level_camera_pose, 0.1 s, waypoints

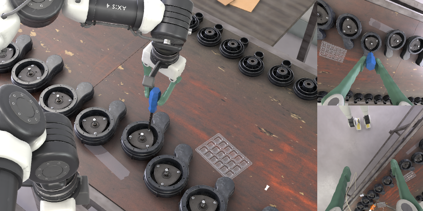R -129 836 415, 0 100 0, -12 0 99, 124. L 26 1038 909, -10 99 7, -83 -12 55, 23. Camera 1241, 2 77 64, 100 -3 0
R468709354500600500488500599124 L507760477490599507417488555023

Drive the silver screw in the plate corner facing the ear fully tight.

L506761477491599507468490594000
